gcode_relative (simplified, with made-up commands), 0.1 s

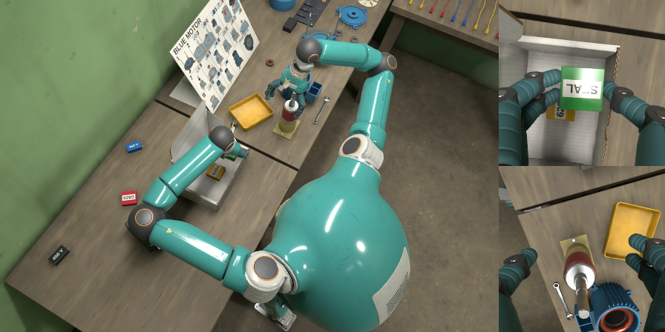R 391 -273 1002, 8 21 -97, 100 -3 8, 97, tips 0 -58 146, 12 57 146, -12 57 147. L 440 -62 912, 14 -35 -93, -96 -29 -3, 40, tips 0 29 145, 12 -28 146, -12 -28 147. Base. Camera 16 449 2086, 26 -38 -89, -77 -63 5

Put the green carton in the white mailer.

T1 G91 G1 X0.0 Y0.0 Z0.0 A0.0 B0.0 C0.0 S97.3
T2 G91 G1 X2.6 Y-0.4 Z-0.1 A0.0 B0.0 C-0.1 S25.1
